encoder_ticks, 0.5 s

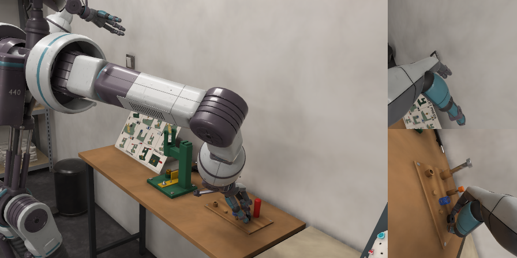R joints 76 88 -113 113 -9 -40 70, 481 -594 37, 16 -48 -86, 97 23 5, 12, tips 20 36 153, 23 82 155, 9 54 86. L joints 61 43 -4 106 61 -85 104, 756 336 645, 48 -84 -27, -71 -55 44, 119, tips 21 14 152, 30 -130 154, 6 -130 154. Torso joints 549. Base. Camera -735 -1159 837, 78 53 -33, 57 -82 5
2914,3044,759,3333,1948,1595,2843,12,20,36,153,23,82,155,9,54,86,2737,2542,2008,3257,2742,1081,3227,119,21,14,152,30,-130,154,6,-130,154,549,0,0,2048

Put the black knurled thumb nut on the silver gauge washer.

2897,3118,776,3461,1790,1650,2837,0,22,45,151,24,73,152,9,55,80,2737,2541,2006,3255,2741,1082,3227,119,21,13,152,30,-130,154,6,-130,154,549,0,0,2048
